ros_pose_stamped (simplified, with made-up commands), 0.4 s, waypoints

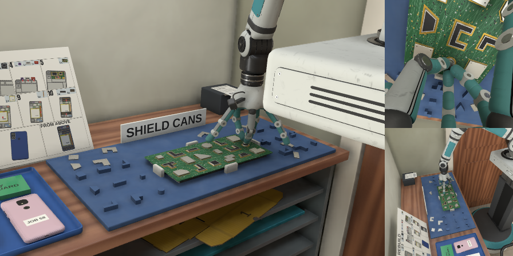R 517 -230 50, 0 0 -100, 74 -67 0, 6, tips 0 -11 146, 104 -34 137, 6 8 146, -8 9 146, -101 -33 139. Base. Camera -129 623 474, 66 -66 -36, -69 -72 5
pose: {position: {x: 0.5170, y: -0.2304, z: 0.0500}, orientation: {x: 0.914, y: 0.406, z: -0.002, w: 0.001}}
gripper: {position: 0.0060}
thumb: {thumb_x: 0.0000, thumb_y: -0.0110, thumb_z: 0.1456}
index: {index_x: 0.1037, index_y: -0.0338, index_z: 0.1372}
middle: {middle_x: 0.0064, middle_y: 0.0076, middle_z: 0.1456}
ring: {ring_x: -0.0078, ring_y: 0.0092, ring_z: 0.1456}
little: {little_x: -0.1007, little_y: -0.0328, little_z: 0.1387}
base: {forward: 0.0000, left: 0.0000, turn_left: 0.000}

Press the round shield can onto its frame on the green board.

pose: {position: {x: 0.5196, y: -0.2308, z: 0.0477}, orientation: {x: 0.905, y: 0.426, z: 0.001, w: -0.002}}
gripper: {position: 0.0036}
thumb: {thumb_x: 0.0000, thumb_y: -0.0098, thumb_z: 0.1443}
index: {index_x: 0.1054, index_y: -0.0344, index_z: 0.1357}
middle: {middle_x: 0.0054, middle_y: 0.0076, middle_z: 0.1447}
ring: {ring_x: -0.0066, ring_y: 0.0084, ring_z: 0.1448}
little: {little_x: -0.1011, little_y: -0.0331, little_z: 0.1382}
base: {forward: 0.0002, left: 0.0000, turn_left: 0.000}
